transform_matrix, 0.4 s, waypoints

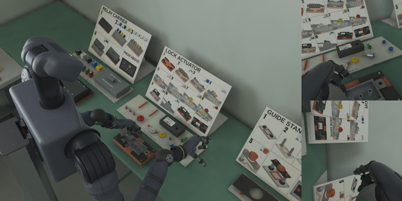R 556 -235 158, 66 -51 -55, 73 60 33, 72, tips 15 -12 123, 15 105 124, 6 43 75, -10 40 67, -22 39 60. L 366 52 67, 9 -44 -89, -99 -17 -1, 46, tips 15 -5 125, 15 -88 125, 6 -43 74, -10 -40 66, -21 -39 60. Camera -113 -804 1388, 38 56 -73, 82 -57 -1
right matrix: -0.165 0.730 0.664 0.556 0.619 0.600 -0.506 -0.235 -0.767 0.328 -0.551 0.158; gripper: 0.072; thumb: 0.015 -0.012 0.123; index: 0.015 0.105 0.124; middle: 0.006 0.043 0.075; ring: -0.010 0.040 0.067; little: -0.022 0.039 0.060
left matrix: 0.145 -0.986 0.087 0.366 -0.882 -0.168 -0.439 0.052 0.448 -0.013 -0.894 0.067; gripper: 0.046; thumb: 0.015 -0.005 0.125; index: 0.015 -0.088 0.125; middle: 0.006 -0.043 0.074; ring: -0.010 -0.040 0.066; little: -0.021 -0.039 0.060

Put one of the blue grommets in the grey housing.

right matrix: -0.078 0.921 0.381 0.543 0.988 0.121 -0.091 -0.201 -0.130 0.370 -0.920 0.121; gripper: 0.071; index: 0.016 0.106 0.124; middle: 0.006 0.044 0.075; little: -0.021 0.039 0.059
left matrix: 0.145 -0.986 0.087 0.366 -0.882 -0.168 -0.440 0.052 0.448 -0.013 -0.894 0.067; gripper: 0.045; thumb: 0.015 -0.004 0.125; index: 0.015 -0.087 0.125
